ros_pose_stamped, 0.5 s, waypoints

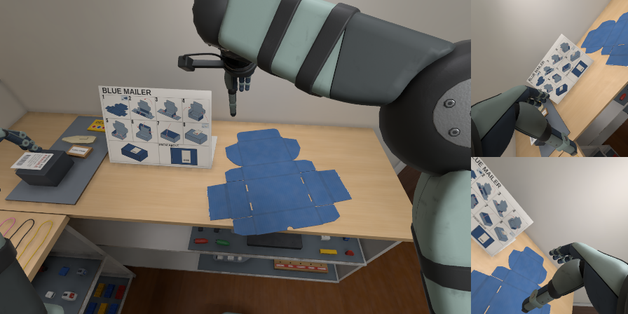R 559 56 1225, 0 0 -100, 100 0 0, 81, tips 13 -10 103, 18 89 104, 3 90 105, -11 90 102. L 343 450 1191, 0 0 -100, -100 0 0, 81, tips 13 10 103, 18 -89 104, 3 -90 105, -11 -90 102. Base. Head 6 49. Camera 132 11 1511, 66 7 -75, 11 -99 0
right_pose: {position: {x: 0.5594, y: 0.0556, z: 1.2253}, orientation: {x: -0.707, y: -0.707, z: 0.001, w: 0.000}}
right_gripper: {position: 0.0806}
right_thumb: {thumb_x: 0.0125, thumb_y: -0.0103, thumb_z: 0.1033}
right_index: {index_x: 0.0178, index_y: 0.0890, index_z: 0.1043}
right_middle: {middle_x: 0.0033, middle_y: 0.0896, middle_z: 0.1053}
right_ring: {ring_x: -0.0106, ring_y: 0.0899, ring_z: 0.1022}
left_pose: {position: {x: 0.3427, y: 0.4499, z: 1.1912}, orientation: {x: 0.707, y: -0.707, z: 0.000, w: 0.001}}
left_gripper: {position: 0.0806}
left_thumb: {thumb_x: 0.0126, thumb_y: 0.0103, thumb_z: 0.1033}
left_index: {index_x: 0.0177, index_y: -0.0890, index_z: 0.1043}
left_middle: {middle_x: 0.0033, middle_y: -0.0895, middle_z: 0.1053}
left_ring: {ring_x: -0.0105, ring_y: -0.0901, ring_z: 0.1021}
base: {forward: 0.0000, left: 0.0000, turn_left: 0.000}
head: {pan: 0.105, tilt: 0.847}

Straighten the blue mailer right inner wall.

right_pose: {position: {x: 0.5592, y: 0.0522, z: 1.2254}, orientation: {x: -0.707, y: -0.707, z: 0.001, w: 0.001}}
left_pose: {position: {x: 0.3426, y: 0.4467, z: 1.1925}, orientation: {x: 0.707, y: -0.707, z: 0.000, w: 0.001}}
base: {forward: 0.0160, left: -0.1045, turn_left: 0.021}
